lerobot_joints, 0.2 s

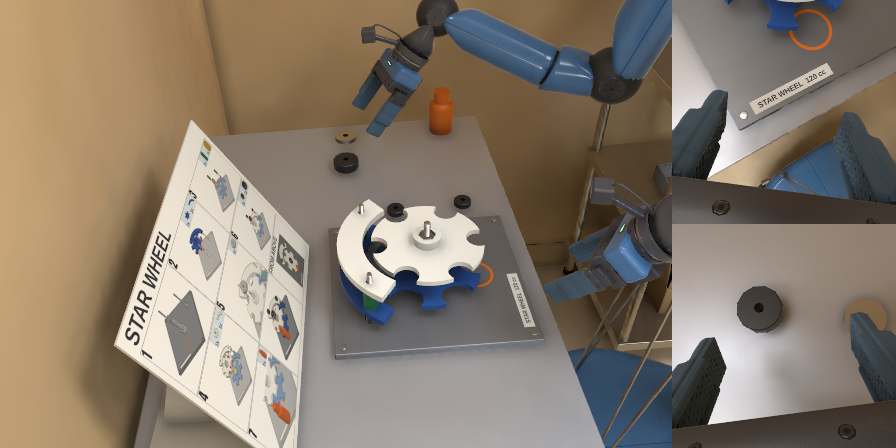R joints 22 9 103 19 -80 149, 582 -342 949, 59 10 -80, 19 -98 1, 92. L joints 2 -31 141 25 -78 141, 350 132 967, 50 -40 -77, -62 -78 0, 80. Torso joints 732. Base. Camera 656 755 1611, 0 -76 -65, -100 5 -7
{"right_j1.pos": 21.9, "right_j2.pos": 8.6, "right_j3.pos": 103.4, "right_j4.pos": 18.6, "right_j5.pos": -80.2, "right_j6.pos": 149.2, "right_grip.pos": 98, "left_j1.pos": 2.1, "left_j2.pos": -30.8, "left_j3.pos": 140.6, "left_j4.pos": 25.2, "left_j5.pos": -78.5, "left_j6.pos": 141.3, "left_grip.pos": 85, "t1.pos": 732.2, "forward.pos": 0.0, "left.pos": 0.0, "turn_left.pos": 0.0}

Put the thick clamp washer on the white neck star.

{"right_j1.pos": 25.7, "right_j2.pos": 10.3, "right_j3.pos": 99.3, "right_j4.pos": 18.3, "right_j5.pos": -75.4, "right_j6.pos": 150.7, "right_grip.pos": 100, "left_j1.pos": 2.1, "left_j2.pos": -30.8, "left_j3.pos": 140.6, "left_j4.pos": 25.2, "left_j5.pos": -78.5, "left_j6.pos": 141.3, "left_grip.pos": 85, "t1.pos": 732.2, "forward.pos": -0.1, "left.pos": 0.0, "turn_left.pos": 0.0}
